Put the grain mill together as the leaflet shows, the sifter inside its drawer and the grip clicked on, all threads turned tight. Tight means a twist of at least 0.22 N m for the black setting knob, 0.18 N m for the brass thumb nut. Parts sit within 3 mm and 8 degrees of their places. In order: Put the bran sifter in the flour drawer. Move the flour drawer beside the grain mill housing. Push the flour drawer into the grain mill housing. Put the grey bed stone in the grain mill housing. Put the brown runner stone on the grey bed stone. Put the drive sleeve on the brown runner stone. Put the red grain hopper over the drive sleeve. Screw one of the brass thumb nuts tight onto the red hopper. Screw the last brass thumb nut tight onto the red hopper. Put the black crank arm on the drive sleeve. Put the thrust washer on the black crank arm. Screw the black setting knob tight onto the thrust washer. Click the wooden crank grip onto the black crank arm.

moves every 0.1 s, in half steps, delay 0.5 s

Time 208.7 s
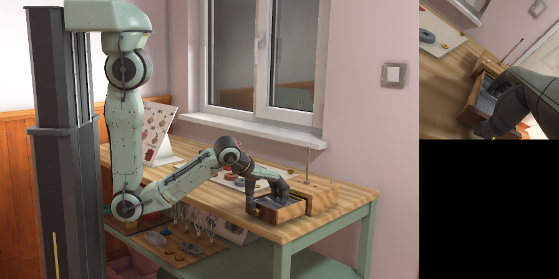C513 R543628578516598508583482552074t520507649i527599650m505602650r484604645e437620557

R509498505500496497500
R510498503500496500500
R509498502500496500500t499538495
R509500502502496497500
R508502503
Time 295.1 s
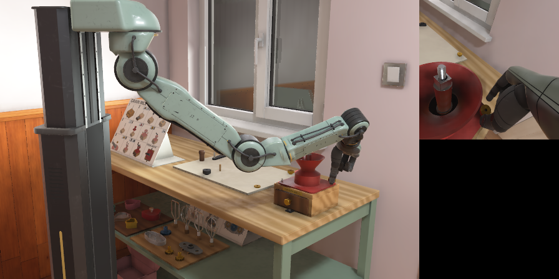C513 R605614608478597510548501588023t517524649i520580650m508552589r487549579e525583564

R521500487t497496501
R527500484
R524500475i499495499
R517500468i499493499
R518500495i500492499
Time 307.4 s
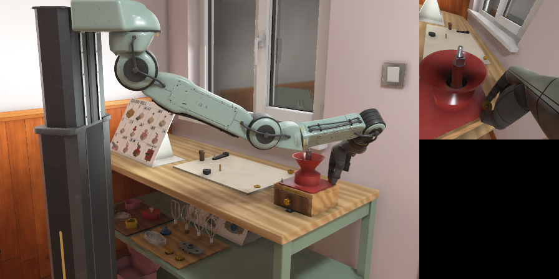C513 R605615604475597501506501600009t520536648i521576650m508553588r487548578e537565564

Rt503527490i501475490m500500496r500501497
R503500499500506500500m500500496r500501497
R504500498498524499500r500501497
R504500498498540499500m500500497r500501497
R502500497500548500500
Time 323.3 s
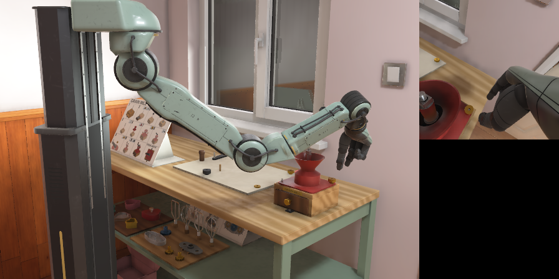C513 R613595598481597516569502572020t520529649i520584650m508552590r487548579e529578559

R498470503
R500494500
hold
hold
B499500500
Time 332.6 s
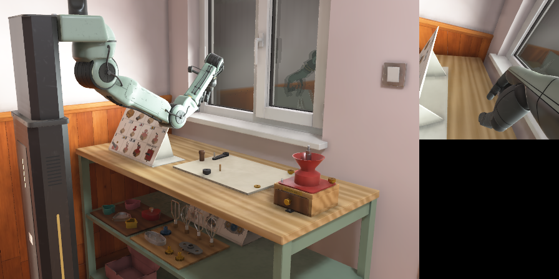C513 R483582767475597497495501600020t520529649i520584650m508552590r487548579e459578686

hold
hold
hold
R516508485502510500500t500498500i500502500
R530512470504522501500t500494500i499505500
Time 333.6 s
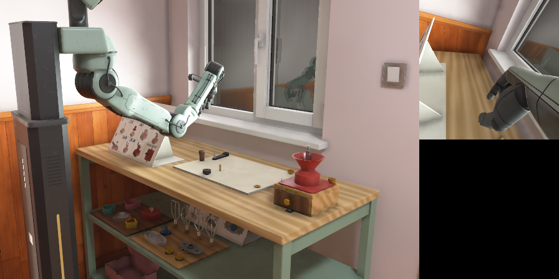C513 R487588763475597502506499600026t519525649i520588650m508552590r487548579e460587683

R549522450507536504500
R549522450506536501500
R549522450506536501500
R549522450508536502500
R549522450507536504500
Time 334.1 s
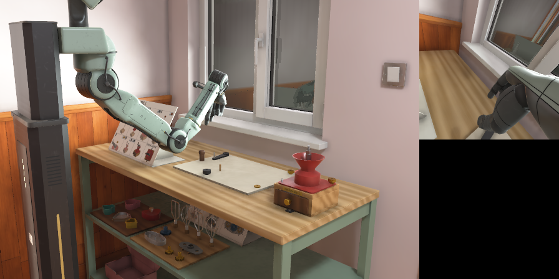C513 R500593752475595517537493593029t519523649i519589650m508552590r487548579e460600670

R549522450507536504500
R549522452508536502500
R549522452506538501500
R549522452506538501500
R549522452508536502500
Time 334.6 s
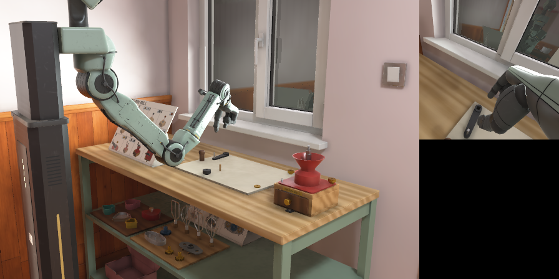C513 R515599738481593532567489573029t519523649i519589650m508552590r487548579e458609658

R549522450508536502500
R549522452506536501500
R547522454505536503500
R547522452508538502500
R549522452508538502500
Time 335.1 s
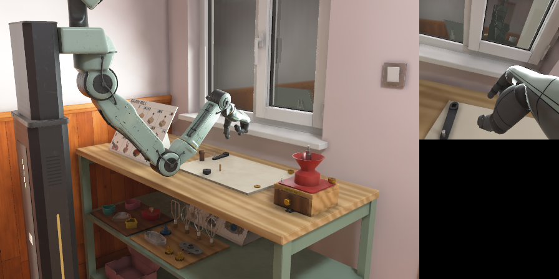C513 R529605726491589544588486545029t519523649i519589650m508552590r487548579e454616650

R547522454506536501500
R548522454506536501500
R548522454508538502500
R547522454508538502500
R547522454505538503500
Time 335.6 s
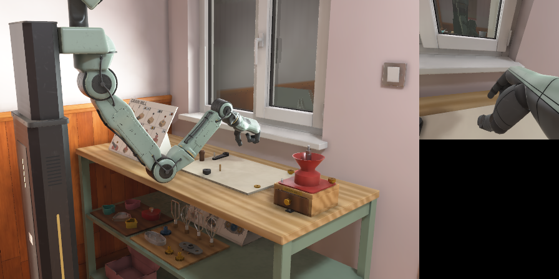C513 R544611713506586551599488510029t519523649i519589650m508552590r487548579e451619644

R548524454505538503500
R548522454508536502500
R548522454508536502500
R548522456506538501500
R548520458506538501500
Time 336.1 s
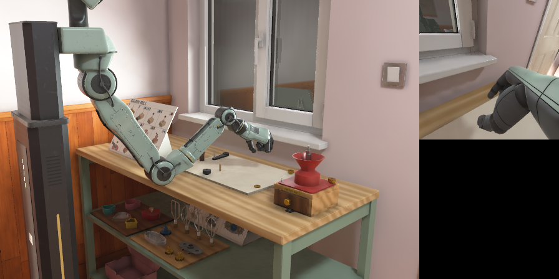C513 R558616700521583552596491475029t519523649i519589650m508552590r487548579e450620642

R543518461506534501500
R537516466505528503500
R529512474503522503500
R519508480502516500500
R509506490500510500500
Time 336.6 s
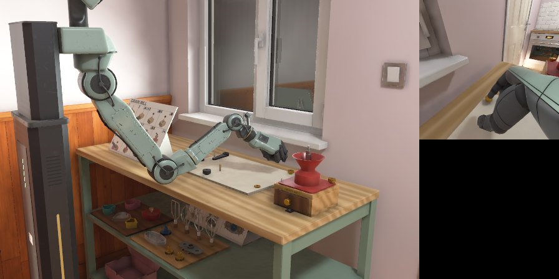C513 R572622687537580548582497443029t519523649i519589650m508552590r487548579e454618642

R502500499
hold
hold
R512520511t500504500i500497500
R522538520t500507500i501494500
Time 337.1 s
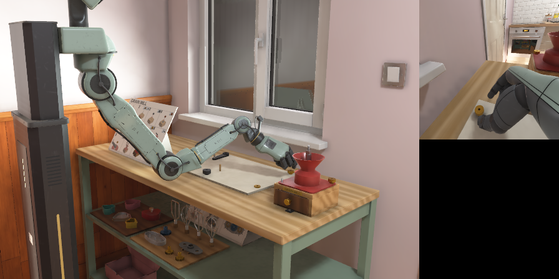C513 R580625680544579543570500428029t519523649i519589650m508552590r487548579e458615643

R521540522i501494500
R517530516t500505500i501494500
R508516508t500505500i500494500
Ri500494500
R500502500t499505500i500494500
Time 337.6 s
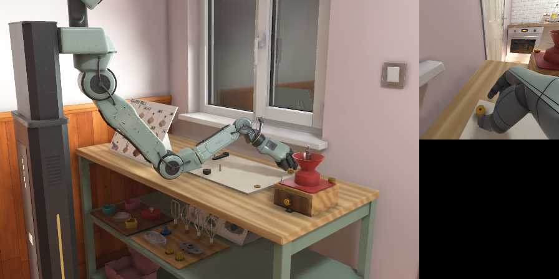C513 R583631683544579543570500428022t520528649i520585650m508552590r487548579e459614644

Rt500505500i501494500
Rt500505500i501493500
Rt500503499i501496499
Rt500508497i501492497m500500498r500500498
Rt500513496i501488496m500499496r500500496
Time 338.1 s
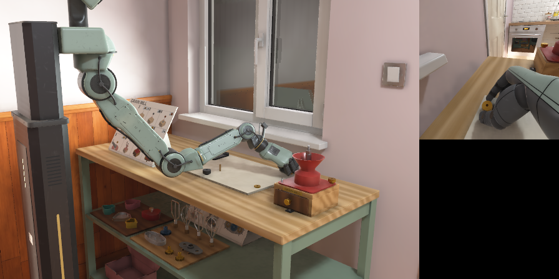C513 R584633685544579543570500428012t520533649i520577650m508552590r487548579e460613645

Rt500510497i501492497
Rt500506499i501495499m500500496r500500497
Rm500500496r500500497
Rm500500496r500500497
R500498500t499506499m500500496r500501497
R500482500
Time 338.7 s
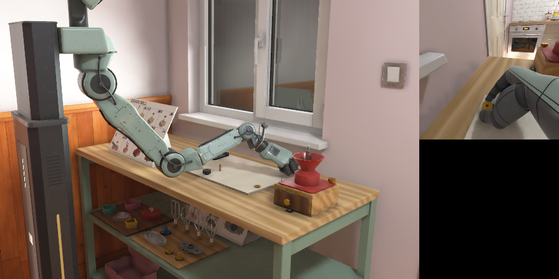C513 R584634685544579543570500428009t520535649i521574650m508552587r487549576e460613645

R500462494
R491450469502502500500t501507498i501493498m500501498r500501498
R480450441502506500500t501506498i500494498
R472458423500506500500
R468464412500504500500t502508498i501492498m500501499r500501499
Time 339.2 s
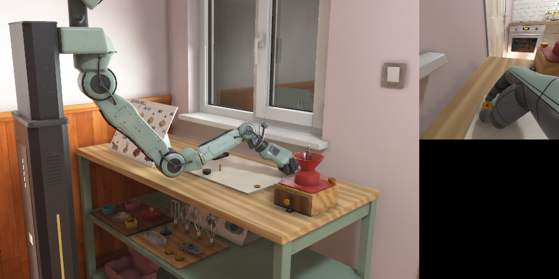C513 R584633685544579543569500428010t520535649i521575650m508552581r487549572e460613645

R465470409500504500500t502509498m500501498r500501499
R463470408498504500500t502510498i502490497r500501498
R461468408498504500500t501512498i502489497
R461468408500504500500t501513497i502488496m500500499
R463470408500504500500
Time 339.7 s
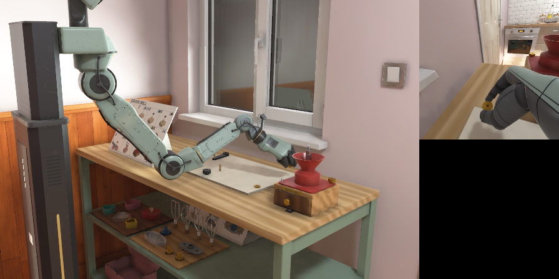C513 R579620669546578542567500425010t519535648i521575650m508553578r487551569e458617639

R463470408500504500500
R464470406
R466472405500504502500
R470478404
R476486405500504502500
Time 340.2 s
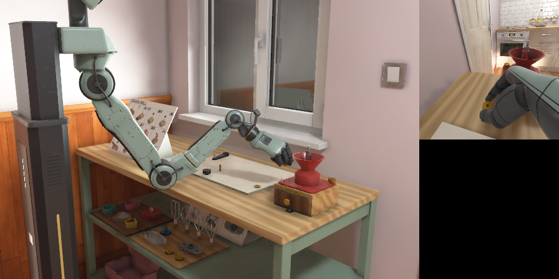C513 R569611643549578539564500423009t520535649i521574650m508554576r487552568e452622628

R486502414
R497516429500502502500t502510497i501490497
R505526456500502502500t502509498i501491498
R505530479t502510497i501490497
R501520494498502500500t501509498i501491498
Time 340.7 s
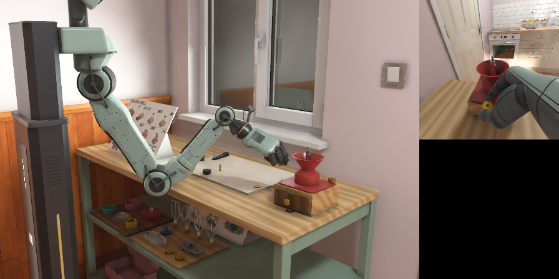C513 R561605620549578538561500421009t520536649i521574650m508554576r487552568e450624618

Rt501505499i501494499
R500500500m500500501r500500501
hold
Rm500499502r500499502
R500502500
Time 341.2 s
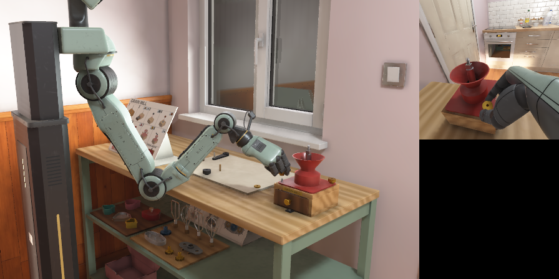C513 R561611606549579537560501420009t521536648i521575650m508554576r487552568e448625613

R500506500
R500510500
R500510500
R500508500
R500508500
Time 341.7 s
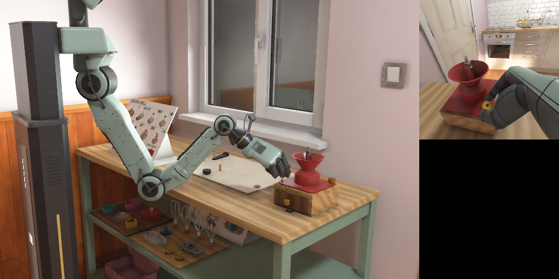C513 R561611606549579537560500420010t521535649i521575651m508553578r487551569e447625613

R500508500
R500508500
hold
hold
R500502502500514500500
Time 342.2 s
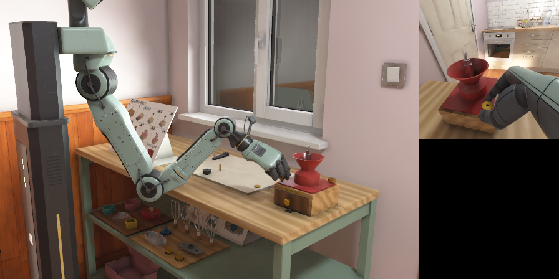C513 R561613606549579537560500420010t521535649i521575651m508553578r487551570e446626614

R497502503500528500500
R497502505500534500500t500508498i500494498
R499502506500534502500t501509498i501492498m500501499r500501499
R499502506500534502500t501510498i501491497
R499502506500534500500t501511498i501489497m500501498r500501498
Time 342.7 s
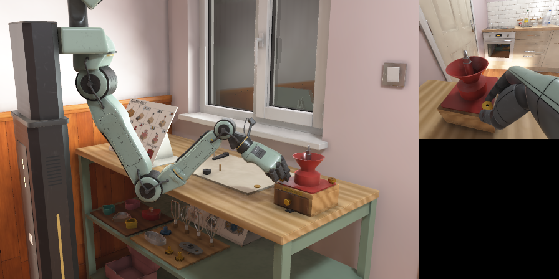C513 R561615606550579536559500419010t521534649i521574650m508553578r487551570e445626614

R499500504500530500500t501512497i502488496
R499500504500526500500i502487496
R500500502500516500500t501510497i502489497
R500500502t500506498i500494498
Rt500505499i500495499m500500501r500499501
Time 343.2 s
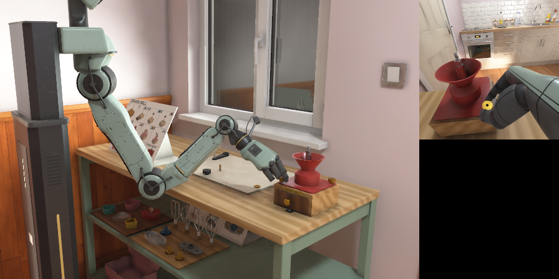C513 R561615606559579519530500405010t521535649i521575650m508554577r487552569e447625621

Rm500499502
R500500500500498502500t500504499m500499501
R500500500499494504500t500501499i500498499m500500499r500501500
R500498500499490504500t500499500i500500499r500501499
R500498500500492502500m500501499
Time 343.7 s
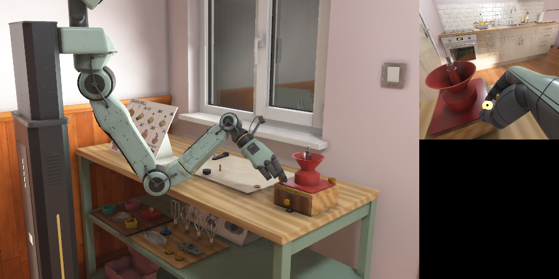C513 R561615606561579509515500401010t521535648i521575650m509554576r487552568e449624623

Rt500499500i500501500
Rt500499500
Rt500497500i500503500
R500500502i500503500
R501500513t500499500
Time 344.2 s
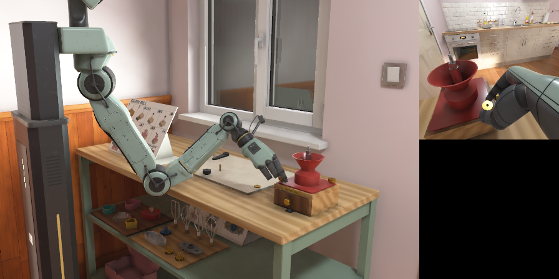C513 R561615606559580512520500402012t521534648i521576650m509554576r487552568e450624622

R499500520i500502500m500499506r500498505
R490500516m500498508r500499506
R478500507500500502500i500497499m500499506r500498506
R471500507
R475500508i500492499
R496500476i500491499
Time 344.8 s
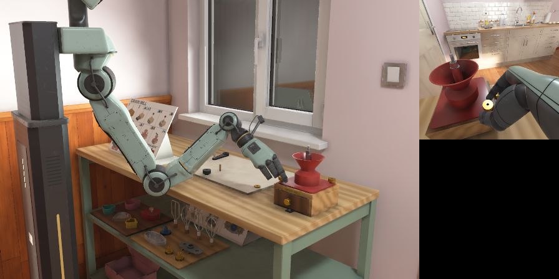C513 R561614608559580512520500402017t520531648i520582650m509554576r487552568e450624623

R518500443i501491499
R525502457i500497499m500500501
R523502491t499500500i500502500m499500503r500500503
R526500504
R531500500t504508500
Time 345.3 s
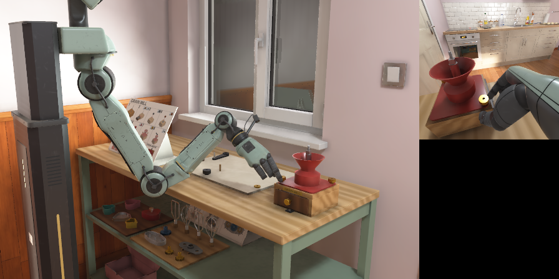C513 R555614609558580512520500402017t520532648i520584650m509553583r487549575e447625623

R532502489t505509499m500500501
R525502490t504511499
R502498525t502512498
R479498559t501511498
R474500545t499504499
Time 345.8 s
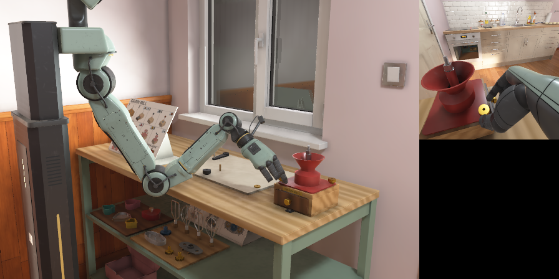C513 R562614604558581512521500402023t516524649i521580650m508553586r487549577e452623621

R477500509t498497500m500500502r500499501
R475502494t498495501
R468500496
R468500506i499494499
R475500508i499493499
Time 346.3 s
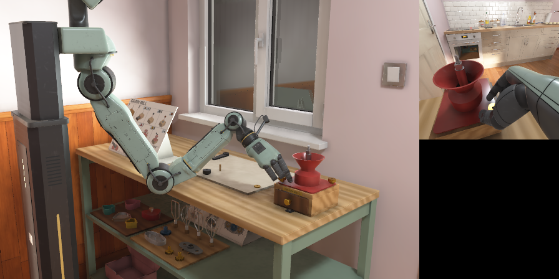C513 R563614610558580512520500402011t522536648i520582650m508553586r487549577e451623624

R498500475i500491499
R518500443
R525500457i500497500
R523500491i500502500m500500501r500500501
R527502507i500503500
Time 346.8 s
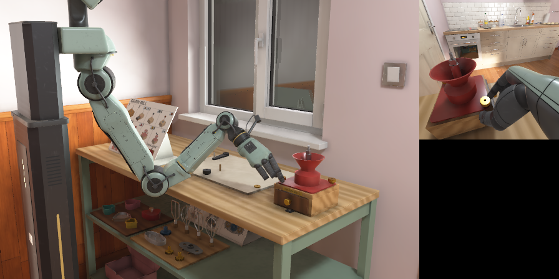C513 R555615610558580512520500402018t520532649i520585650m508552588r487548578e446626624

R532504502t504507499
R533502490t505509499
R525500490t504511499
R502498523t502512498
R480498557t501510498
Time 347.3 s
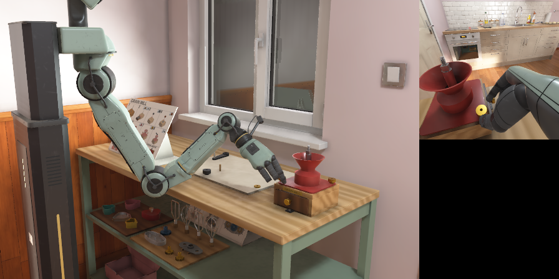C513 R561614604558581512521500402022t516525649i521580650m508552589r487548579e450624621

R474500545t499504499
R477500511t498497501
R475502494t498495501
R468500496
R467500508i499494499
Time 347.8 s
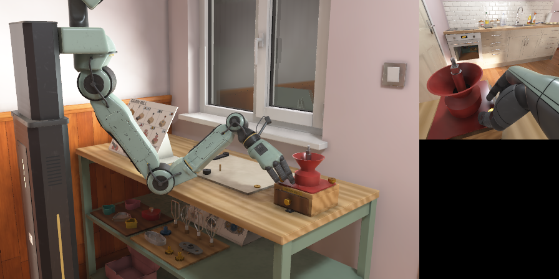C513 R564615608558581512520500402012t522536648i521581650m508553589r487548579e452622624

R475500510i499493499
R498500475i500491499
R521500441
R525500457
R522500493i500502500
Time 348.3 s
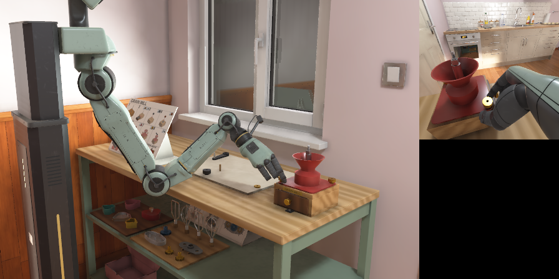C513 R558615609558580512520500402018t520532649i520586651m508553589r487548579e447625624

R528502505
R532504502t504507499i500503500
R532504489t505509499
R523500489t504511499
R502498523t502512499
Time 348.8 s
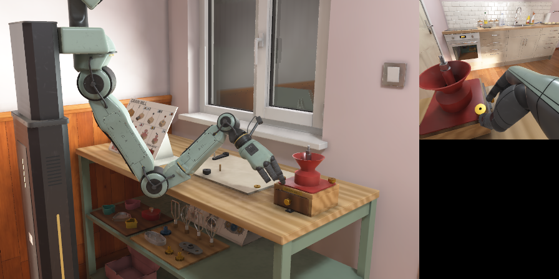C513 R559614603558581512521500402020t516526649i520578650m508552589r487548579e449624621

R482498557
R474500545t499504499
R477500511t498497500
R475502494t498495501
R470500497i499495499
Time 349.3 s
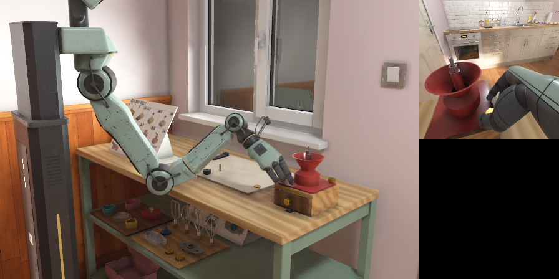C513 R566615603558581512520500402018t522529649i521581650m508553589r487548579e453622622

R469498507t499498500i499493499
R475500508i500492499
R496502474i501491499
R517502440i501492499
R516500451i500498500
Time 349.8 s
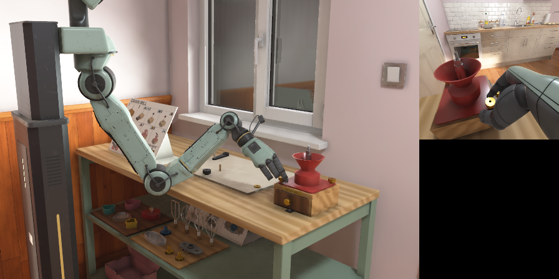C513 R559615609558580512520500402018t520532649i520586651m508553589r487548579e448625624

Ri500502500
Ri500503500
Rt502507499
R503502497t503507499
R510500500t503508499
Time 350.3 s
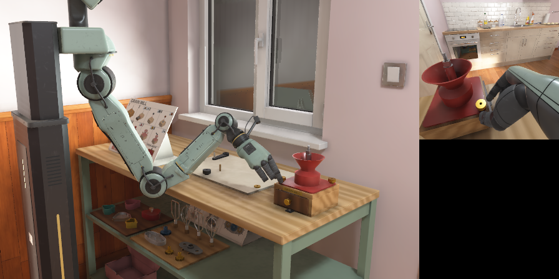C513 R558615602558581512520500402018t518528649i520578650m508552589r487548579e448625620

R519500507t503509499
R529502509t505510499
R534502502t507510499
R535502492t508512499
R525500490t506514498
